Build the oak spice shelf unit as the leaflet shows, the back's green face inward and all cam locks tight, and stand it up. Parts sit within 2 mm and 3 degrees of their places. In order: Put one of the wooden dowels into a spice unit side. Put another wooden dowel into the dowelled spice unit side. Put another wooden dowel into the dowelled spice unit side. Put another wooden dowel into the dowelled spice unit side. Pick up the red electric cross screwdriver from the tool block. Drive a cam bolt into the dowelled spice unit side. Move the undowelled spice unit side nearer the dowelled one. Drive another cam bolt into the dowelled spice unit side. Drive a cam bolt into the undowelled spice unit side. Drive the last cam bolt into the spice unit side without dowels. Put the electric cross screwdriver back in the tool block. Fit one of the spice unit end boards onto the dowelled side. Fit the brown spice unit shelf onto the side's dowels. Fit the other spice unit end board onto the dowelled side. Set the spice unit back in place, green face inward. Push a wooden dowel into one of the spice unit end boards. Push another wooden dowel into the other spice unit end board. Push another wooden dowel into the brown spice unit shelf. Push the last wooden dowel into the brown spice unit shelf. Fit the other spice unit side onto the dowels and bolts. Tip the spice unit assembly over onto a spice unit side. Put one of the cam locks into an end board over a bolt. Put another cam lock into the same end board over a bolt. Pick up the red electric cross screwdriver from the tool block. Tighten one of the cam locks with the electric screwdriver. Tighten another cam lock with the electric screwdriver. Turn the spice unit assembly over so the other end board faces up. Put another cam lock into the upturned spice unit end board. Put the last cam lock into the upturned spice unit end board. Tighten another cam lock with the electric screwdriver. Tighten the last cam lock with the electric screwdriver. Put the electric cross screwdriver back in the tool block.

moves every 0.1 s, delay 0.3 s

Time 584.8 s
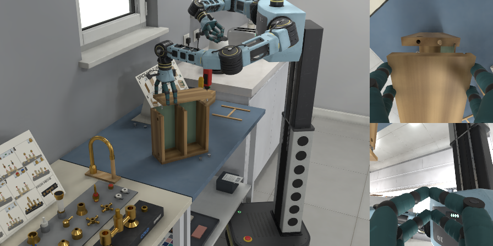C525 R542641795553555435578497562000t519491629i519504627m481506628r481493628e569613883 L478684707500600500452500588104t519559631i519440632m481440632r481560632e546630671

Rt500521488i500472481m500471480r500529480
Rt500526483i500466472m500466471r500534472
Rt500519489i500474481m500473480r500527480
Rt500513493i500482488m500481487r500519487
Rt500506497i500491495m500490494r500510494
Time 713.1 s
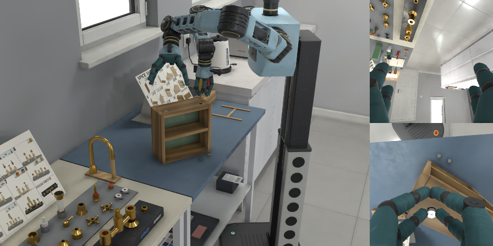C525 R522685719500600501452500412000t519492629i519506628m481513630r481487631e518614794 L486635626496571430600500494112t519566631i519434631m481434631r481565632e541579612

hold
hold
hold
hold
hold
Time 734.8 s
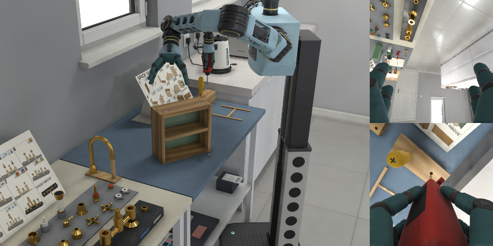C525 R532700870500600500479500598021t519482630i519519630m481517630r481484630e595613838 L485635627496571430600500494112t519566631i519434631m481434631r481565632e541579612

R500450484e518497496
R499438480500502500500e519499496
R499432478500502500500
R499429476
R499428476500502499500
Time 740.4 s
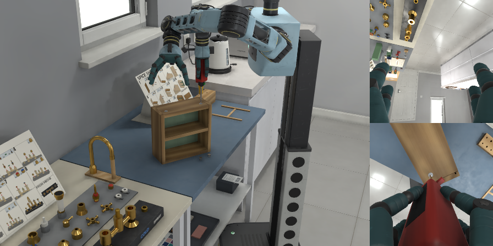C525 R518662721501600502494499600021t519482630i519519630m481517630r481484630e519612797 L486635626496571430600500494112t519566631i519434631m481434631r481565632e541579612

Ri502460475m502460471r502538474
Ri502460475m502460472r502538474
Ri502460475m502460472r502538474
R501505501500501500500i502460475m502460472r502538474
Ri502460475m502460472r502538474
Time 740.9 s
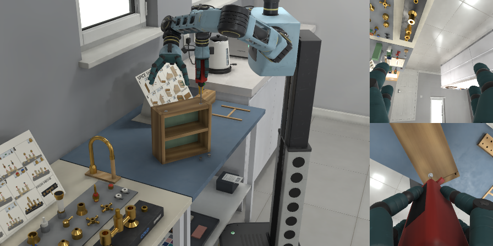C525 R518662721501600501494499600021t519482630i519519630m481516630r481484630e519612797 L486635626496571430600500494112t519566631i519434631m481434631r481565632e541579612

Ri502460475m502460472r502538474
Ri502460475m502460471r502538474
R501503501i502461475m502460471r502538474
R501501501i502461475m502460471r502538474
R501497501i502460475m502460471r502538474
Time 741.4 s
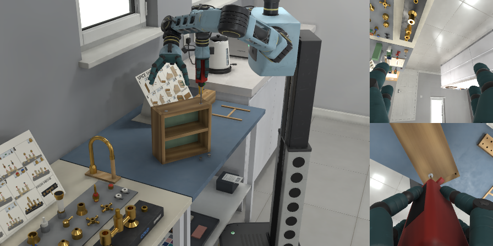C525 R518662721500600501494499600021t519482630i519519630m481517630r481484630e519612797 L486635626496571430600500494112t519566631i519434631m481434631r481565632e541579612

R501490501i502460475m502460471r502538474
R501482501i502460475m502460471r502538474
R502474501i502460475m502460471r502538474
R502472500500500500500i502460475m502460471r502538474
R502475500i502460475m502460471r502538474
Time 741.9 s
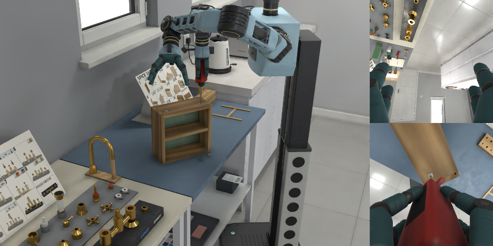C525 R518661721501600501494499600021t519482630i519519630m481516630r481484630e519612797 L485635626496571430600500494112t519566631i519434631m481434631r481565632e541579612

R501482500i502460475m502460471r502538474
R501490501i502460475m502460471r502538474
R501495501i502460475m502460471r502538474
Ri502460475m502460471r502538474
Ri502460475m502460471r502538474
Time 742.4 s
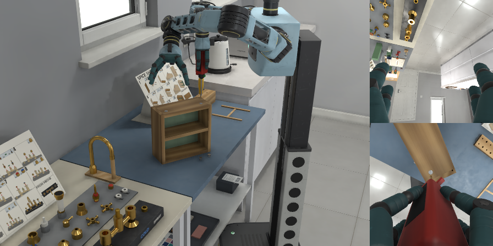C525 R518652721501600501494499600021t519482630i519519630m481516630r481484630e518607796 L486635626496571430600500494112t519566631i519434631m481434631r481565632e541579612

Ri502460475m502460471r502538474
Ri502460475m502460471r502538474
Ri502460475m502460471r502538474
R501499501i502460475m502460471r502538474
R501499502i502460475m502460471r502538474
R502499502i502460475m502460471r502538474
Ri502460475m502460471r502538474
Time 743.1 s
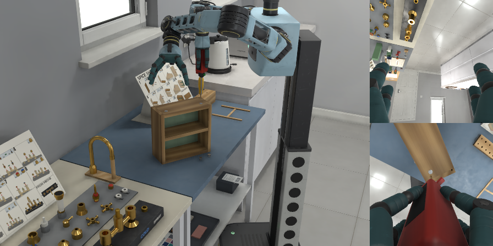C525 R518651722501600501494499600021t519482630i519519630m481516630r481484630e518607796 L485635626496571430600500494112t519566631i519434631m481434631r481565632e541579612

R502499501i502460475m502460471r502538474
Ri502460475m502460471r502538474
Ri502460475m502460471r502538474
R500499500i502460475m502460471r502538474
R494498496i502460475m502460471r502538474
R486496492i502460475m502460471r502538474
R472493484t498525489i502460475m502460471r502538474
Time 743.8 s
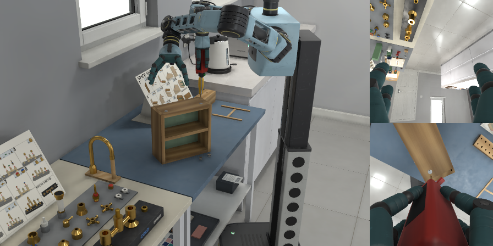C525 R518651722501600501494499600021t519482630i519519630m481516630r481484630e519607797 L485635627496571430600500494112t519566631i519434631m481434631r481565632e541579612

R460491478i503460475m502460471r502538474
R449490471i503460475m502460471r502538474
R443490468i503460475m502460471r502538474
R441489467i503461475m502460471r502538474
R443489469i503461475m502460471r503538474
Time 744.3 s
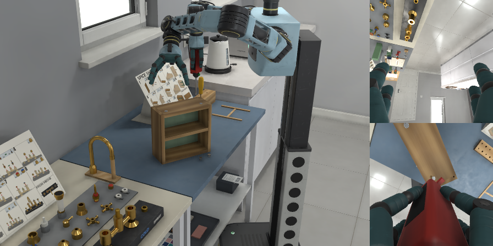C525 R510649717502600502494498600021t519482630i519519630m481516630r481484630e517606791 L486635627496571430600500494112t519566631i519434631m481434631r481565632e541579612

R451491474i503461475m502460471r503538474
R462494480i503461475m502460471r503538474
R476501487i503461475m502460471r503538474
R487508493i503461475m502460471r503538474
R495513498i503461475m502460471r503538474
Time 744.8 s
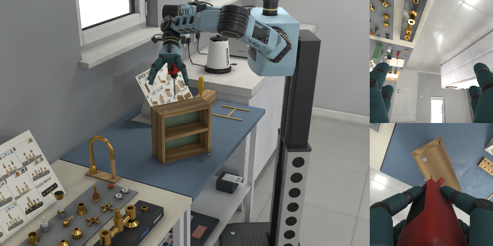C525 R486646704503600502494498600021t519482630i519519630m481516630r481484630e514604773 L485635626496571430600500494112t519566631i519434631m481434631r481565632e541579612

R500515501i503461475m502460471r503538474
R501511502i503461475m502460471r503538474
Ri503461475m502460471r503538474
Ri503461475m502460471r503538474
Ri503461475m502460471r503538474
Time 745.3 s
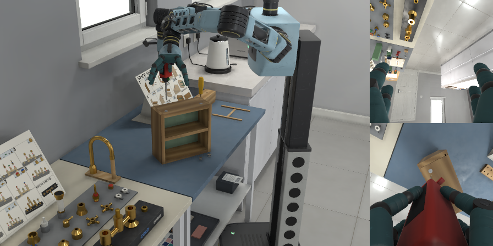C525 R479649700501600502494498600021t519482630i519519630m481516630r481484630e514605766 L485635626496571430600500494112t519566631i519434631m481434631r481565632e541579612

Ri503461475m502460471r503538474
R502498501i503461475m502460471r503538474
Ri503461475m502460471r503538474
Ri503461475m503460471r503538474
R502498502i503461475m503460471r503538474
Ri503461475m503460471r503538474
Ri503461475m503460471r503538474
Ri503461475m503460471r503538474
Ri503461476m503460471r503538474
Ri503461476m503460471r503538474
Ri503461476m503460471r503538474
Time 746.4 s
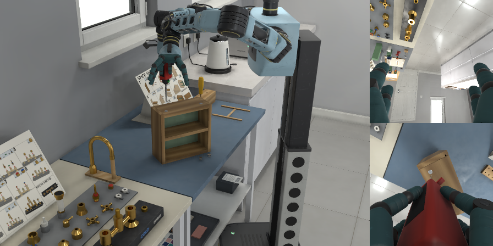C525 R479651700501600502494499600021t519482630i519519630m481516630r481484630e514606767 L485635626496571430600500494112t519566631i519434631m481434631r481565632e541579612

R502502501i503461475m503460471r503538474
R502509501499500501500i503461475m503460471r503538474
R502516501i503461476m503460471r503538474
R502521501i503461476m503460471r503538474
R502519502499500501500i503461476m503460471r503538474
R502514502i503461476m503460471r503538474
R502509502i503461476m503460471r503538474
R502506501i503461475m503460470r503538474
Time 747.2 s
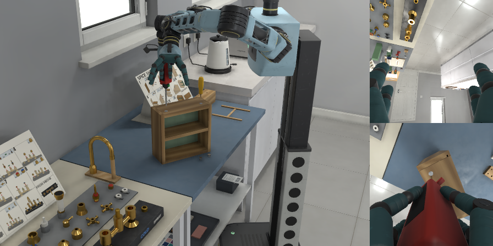C525 R479657700500600501494499600021t519482630i519519630m481516630r481484630e513608768 L485635626496571430600500494112t519566631i519434631m481434631r481565632e541579612

R502504501i503461475m503460470r503538474
R502503501i503461476m503460471r503538474
R502502501i503461476m503460471r503538474
R501502502i503461476m503460471r503538474
R501502502i503461476m503460471r503538474
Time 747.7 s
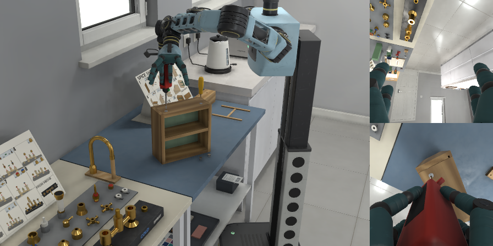C525 R479661700500600500494500600021t519481630i519519630m481516630r481484630e513610769 L485635626496571430600500494112t519566631i519434631m481434631r481565632e541579612

R501502502i503461476m503460471r503538474
R502503501i503461476m503460471r503538474
R501504501i503461476m503460471r503538474
R501505501i503461476m503460471r503538474
Ri503461476m503460471r503538474
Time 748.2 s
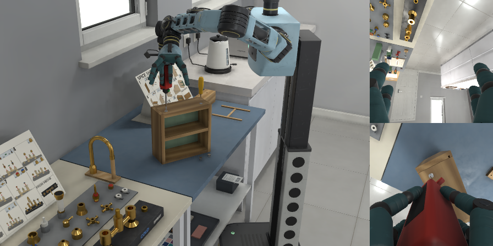C525 R479662700499600500494500600021t519482630i519519630m481516630r481484630e513611769 L486635626496571430600500494112t519566631i519434631m481434631r481565632e541579612

R501504501i503461476m503460471r503538474
Ri503461476m503460471r503538474
Ri503461476m503460471r503538474
Ri503461476m503460471r503538474
Ri503461476m503460471r503538474
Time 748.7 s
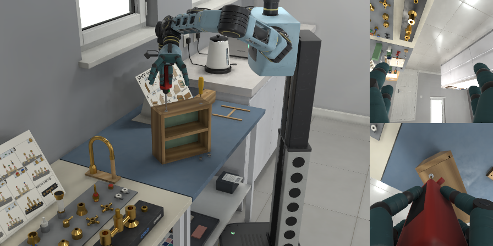C525 R479662700499600500494500600021t519481630i519519630m481516630r481484630e513611769 L486635626496571430600500494112t519566631i519434631m481434631r481565632e541579612

Ri503461476m503460471r503538474
R501502501i503461476m503460471r503538474
R501500501i503461476m503460471r503538474
R501496501i503461476m503460471r503538474
R501489502i503461476m503460471r503538474
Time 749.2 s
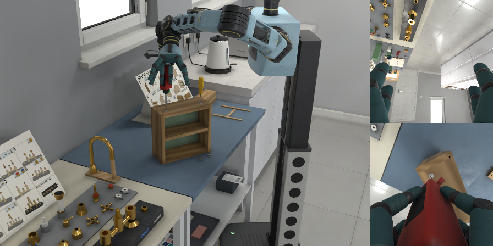C525 R479662700499600500494500600021t519481630i519519630m481516630r481484630e513611769 L486635626496571430600500494112t519566631i519434631m481434631r481565632e541579612

R502481502i503461476m503460471r503538474
R502473501i503461476m503460471r503538474
R503472501i503461476m503460471r503538474
R503474501i503461476m503460471r503538474
R502481501i503461476m503460471r503538474
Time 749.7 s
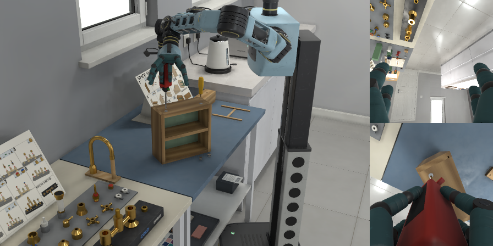C525 R479659700500600500494500600021t519481630i519519630m481516630r481484630e513610769 L485635626496571430600500494112t519566631i519434631m481434631r481565632e541579612

R501489501i503461476m503460471r503538474
Ri503461476m503460471r503538474
Ri503461476m503460471r503538474
Ri503461476m503460471r503538474
Ri503461476m503460471r503538474
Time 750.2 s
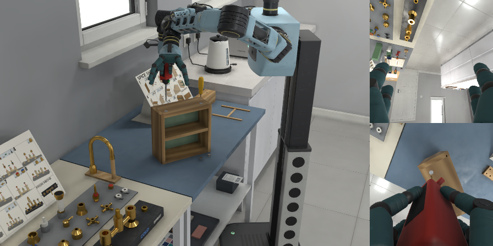C525 R479651700500600500494500600021t519481630i519519630m481516630r481484630e514606768 L485635626496571430600500494112t519566631i519434631m481434631r481565632e541579612

R502499501i503461476m503460471r503538474
R502505501i503461476m503460471r503538474
R502513501i503461476m503460471r503538474
R502520502i503461476m503460471r503538474
R502522502i503461476m503460471r503538474
R502518502i503461476m503460471r503538474
R502512502i503461476m503460471r503538474
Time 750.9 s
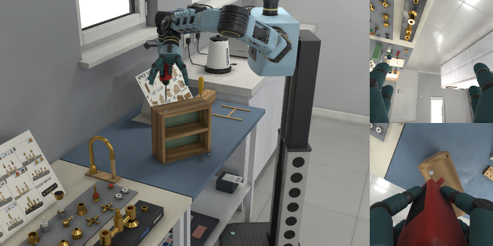C525 R479652700499600500494500600021t519481630i519519630m481516630r481484630e513606768 L486635626496571430600500494112t519566631i519434631m481434631r481565632e541579612

R502508501i503461476m503460471r503538474
R502505501i503461476m503460470r503538474
R501504501i503461476m503460470r503538474
R501503501i503461476m503460470r503538474
R501502502i503461476m503460471r503538474
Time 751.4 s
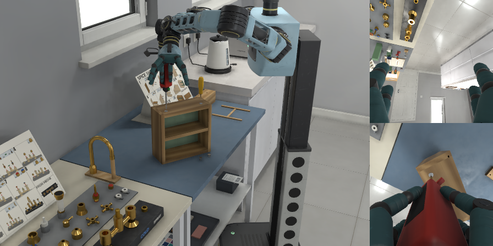C525 R479660700500600500494500600021t519481630i519519630m481516630r481484630e513610769 L485635626496571430600500494112t519566631i519434631m481434631r481565632e541579612

R502502502i503461476m503460471r503538474
R502502502i503461476m503460471r503538474
Ri503461476m503460470r503538474
R502502501i503461476m503460470r503538474
R501503501i503461476m503460470r503538474
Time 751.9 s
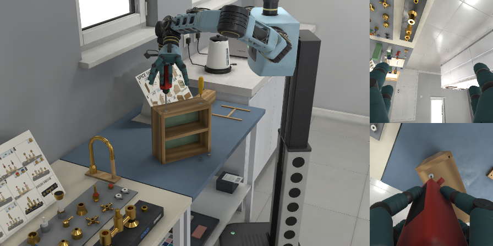C525 R479662700500600500494500600021t519481630i519519630m481516630r481484630e513611769 L485635626496571430600500494112t519566631i519434631m481434631r481565632e541579612

R501504501i503461476m503460470r503538474
R501505501i503461476m503460470r503538474
Ri503461476m503460470r503538474
Ri503461476m503460470r503538474
Ri503461476m503460470r503538474
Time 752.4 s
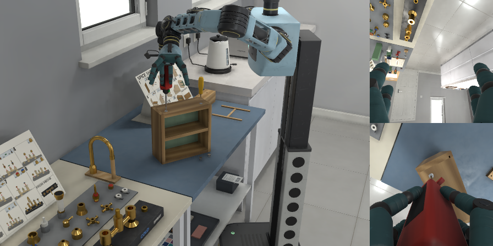C525 R479662700499600500494500600021t519481630i519519630m481516630r481484630e513611769 L486635626496571430600500494112t519566631i519434631m481434631r481565632e541579612

Ri503461476m503460470r503538474
Ri503461476m503460470r503538474
Ri503461476m503460471r503538474
R501502502i503461476m503460471r503538474
R501499502i503461476m503460471r503538474
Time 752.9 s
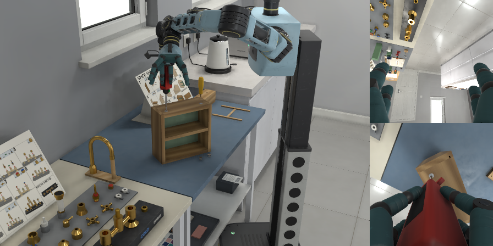C525 R479662700499600500493500600021t519481630i519519630m481516630r481484630e513611769 L486635626496571430600500494112t519566631i519434631m481434631r481565632e541579612

R501493502i503461476m503460470r503538474
R501485501i503461476m503460470r503538474
R502477501i503461476m503460471r503538474
R503472501i503461476m503460471r503538474
R503473501i503461476m503460471r503538474
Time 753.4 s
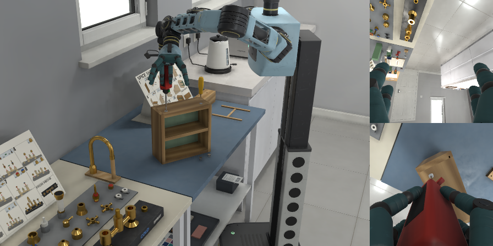C525 R479662700499600500494500600021t519481630i519519630m481516630r481484630e513611769 L485635626496571430600500494112t519566631i519434631m481434631r481565632e541579612

R502477501i503461476m503460471r503538474
R501485501i503461476m503460471r503538474
R501492501i503461476m503460471r503538474
Ri503461476m503460471r503538474
Ri503461476m503460471r503538474
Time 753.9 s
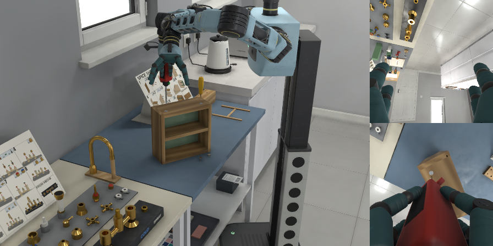C525 R479652700499600500494500600021t519481630i519519630m481516630r481484630e513606768 L486635626496571430600500494112t519566631i519434631m481434631r481565632e541579612

Ri503461476m503460471r503538474
Ri503461476m503460471r503538474
Ri503461476m503460471r503538474
Ri503461476m503460471r503538474
Ri503461476m503460471r503538474
Ri503461476m503460471r503538474
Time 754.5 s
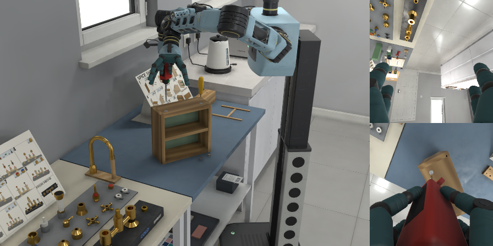C525 R479651700500600500494500600021t519481630i519519630m481516630r481484630e514605768 L486635626496571430600500494112t519566631i519434631m481434631r481565632e541579612

Ri503461476m503460471r503538474
Ri503461476m503460471r503538474
Ri503461476m503460471r503538474
Ri503461476m503460471r503538474
Ri503461476m503460471r503538474
Ri503461476m503460471r503538474 B499502495
Ri503461476m503460471r503538474 B498505486
Ri503461476m503460471r503538474 B497508476
Ri503461476m503460471r503538474 B497511467
Ri503461476m503460471r503538474 B496515457
Ri503461476m503460471r503538474 B494518449
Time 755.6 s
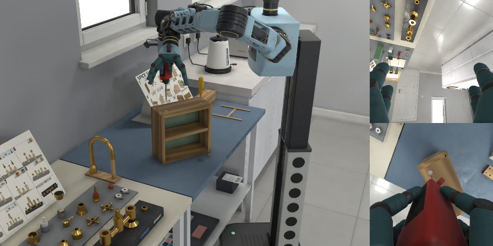C525 R479651701500600500496500600021t519481630i519519630m481516630r481484630e515605769 L484635628494571430600500492112t519566631i519434631m481434631r481565632e540579612

Ri503461476m503460471r503538474 B493520441
Ri503461476m503460471r503538474 B493522434
Ri503461476m503460471r503538474 B493525428
Ri503461476m503460471r503538474 B493526424
Ri503461476m503460471r503538474 B493527421
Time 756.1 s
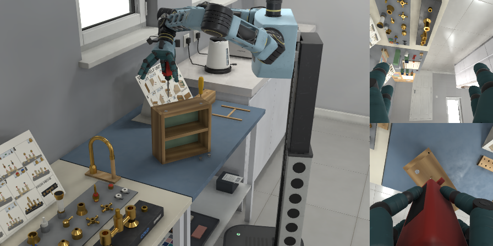C525 R482651713500600500513500599021t519481630i519519630m481516630r481484630e528605774 L474635640483571432597500476112t519566631i519434631m481434631r481565632e527579616

Ri503461476m503460471r503538474 B492528419
Ri503461476m503460471r503538474 B492529418
Ri503461476m503460471r503538474 B492528418
Ri503461476m503460471r503538474 B492527420
Ri503461476m503460471r503538474 B492527423
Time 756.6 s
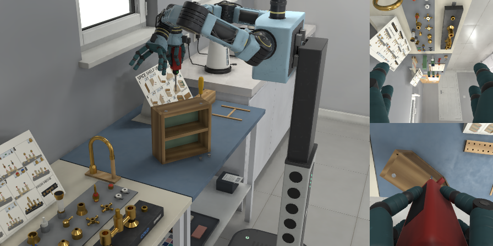C525 R490651733500600500540500592021t519481630i519519630m481516630r481484630e552606778 L463635664465571439586500450112t519566631i519434631m481434631r481565632e506579627

Ri503461476m503460471r503538474 B493526427
Ri503461476m503460471r503538474 B493523432
Ri503461476m503460471r503538474 B494521438
Ri503461476m503460471r503538474 B494519446
Ri503461476m503460471r503538474 B495516454
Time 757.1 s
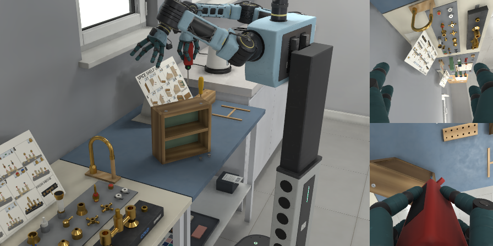C525 R505651749500600500565500576021t519481630i519519630m481516630r481484630e576606775 L459635692449571452568500427112t519566631i519434631m481434631r481565632e489579643

Ri503461476m503460471r503538474 B496512463
Ri503461476m503460471r503538474 B497509472
Ri503461476m503460471r503538474 B498506482
Ri503461476m503460471r503538474
Ri503461476m503460471r503538474
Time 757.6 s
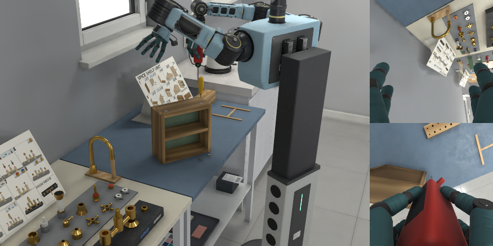C525 R516651757500600500578500563021t519481630i519519630m481516630r481484630e592606769 L460635710440571463553500415112t519566631i519434631m481434631r481565632e480579656

Ri503461476m503460471r503538474
Ri503461476m503460471r503538474
Ri503461476m503460471r503538474
Ri503461476m503460471r503538474
Ri503461476m503460471r503538474
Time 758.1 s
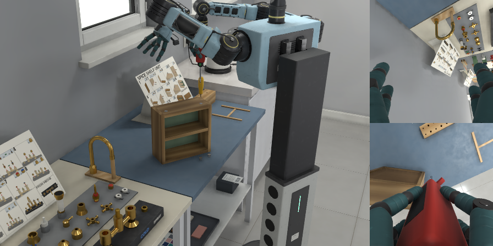C525 R518651759500600500580500560021t519481630i519519630m481516630r481484630e594606768 L460635713439571465550500414112t519566631i519434631m481434631r481565632e479579659

Ri503461476m503460471r503538474
Ri503461476m503460471r503538474
Ri503461476m503460471r503538474
Ri503461476m503460471r503538474
Ri503461476m503460471r503538474
Ri503461476m503460471r503538474
Ri503461476m503460471r503538474 L502501498501500499500
Ri503461476m503460471r503538474 L501506497503500495500
Ri503461476m503460471r503538474 L500513494506500489500
Ri503461476m503460471r503538473 L499521491510500483500
Ri503461476m503460471r503538473 L498528487513501477500
Ri503461476m503460471r503538474 L497534484516501472500
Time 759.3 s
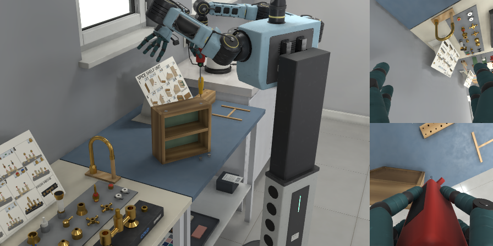C525 R518651759500600500580500560021t519481630i519519630m481516630r481484630e594605768 L461636713440573466550500414112t519566631i519434631m481434631r481565632e479579658

Ri503461476m503460471r503538474 L496538483517501469500
Ri504461476m503460471r503538473 L496541482518500468500
Ri504461476m503460471r503538473 L496541483518500468500
Ri504461476m503460471r503538473 L497541484519500468500
Ri504461476m503460471r503538473 L497541484518500468500
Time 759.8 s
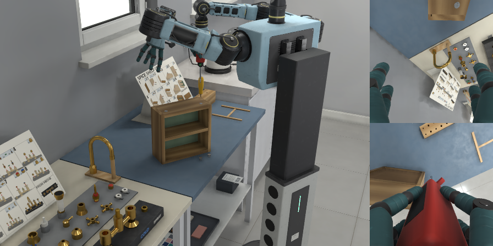C525 R518651759500600500580500560021t519481630i519519630m481516630r481484630e594605768 L460649708469593482549499413112t519566631i519434631m481434631r481565632e473590642

Ri504461476m503460471r503538473 L496542483518500468500
Ri504461476m503460471r503538473 L496542483518501468500
Ri504461476m503460471r503538473 L496543482518501468500
Ri504461476m503460471r503538473 L496542483518500469500
Ri504461476m503460471r503538473 L496540484517500471500
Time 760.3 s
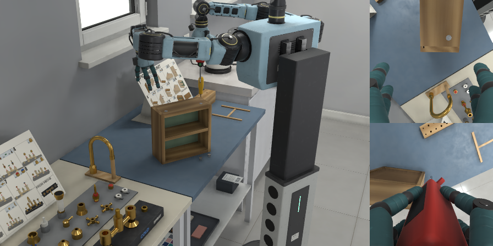C525 R518651759500600500580500560021t519481630i519519630m481516630r481484630e594606768 L459667702516598508549499413112t519566631i519434631m481434631r481565632e472605624

Ri504461476m503460471r503538473 L499536489515499476500
Ri504461476m503460471r503538473 L505531495510500484500
Ri504461476m503460471r503538473 L511525501506500491500e498516512
Ri504461476m503460471r503538473 L515519505503500496500
Ri504461476m503460471r503538473 L514513504
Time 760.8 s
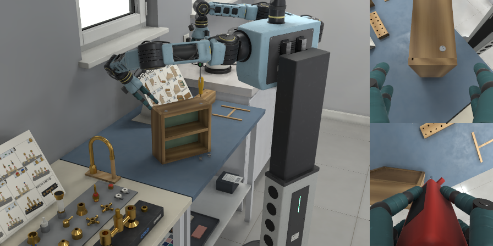C525 R518651759500600501580500560021t519481630i519519630m481516630r481484630e594606768 L458684696556577530548499412112t519566631i519434631m481434631r481565632e472612624

Ri504461476m503460471r503538473 L510507503
Ri504461476m503460471r503538473
Ri504461476m503460471r503538473
Ri504461476m503460471r503538473
Ri504461476m503460471r503538473
